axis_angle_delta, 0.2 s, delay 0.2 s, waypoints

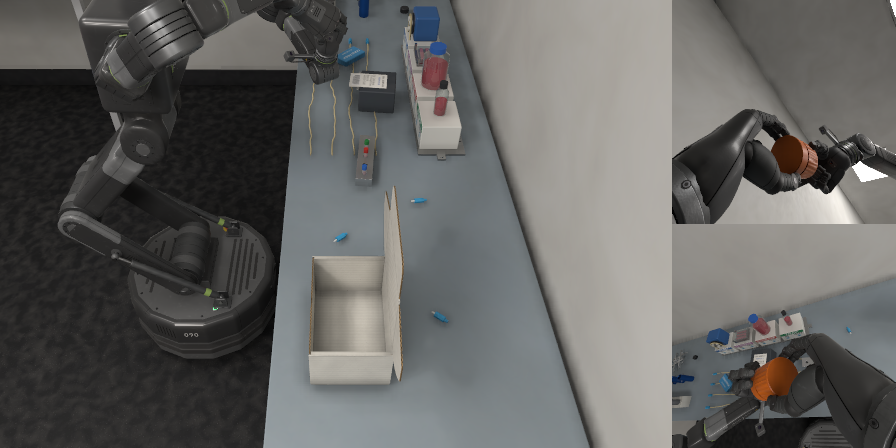R 456 -24 394, -1 81 -58, 90 -25 -36, 54, tips 15 11 124, 24 81 126, 6 81 125, -10 43 56, -22 41 51. L 454 23 365, 0 -82 57, -17 -56 -81, 54, tips 14 -9 124, 24 -78 126, 6 -79 125, -10 -41 57, -22 -41 52. Base. Camera 476 -1303 1018, 1 69 -72, 100 0 0

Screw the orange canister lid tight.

right position: 0.0 0.1 -0.1; rotation: -0.02 0.82 -0.58 21.6; gripper: 4.0; thumb: 0.2 2.4 -0.4; index: -0.1 -1.1 -0.1; middle: 0.0 -1.1 -0.2; ring: 0.0 -0.1 0.1; little: 0.1 -0.1 0.1
left position: -0.1 0.2 0.0; rotation: -0.02 -0.82 0.57 18.0; gripper: 4.0; thumb: 0.3 -2.4 -0.3; index: -0.2 1.2 -0.3; middle: 0.0 1.2 -0.3; ring: 0.0 0.0 0.0; little: 0.1 0.0 0.0
base: -0.1 0.0 0.0
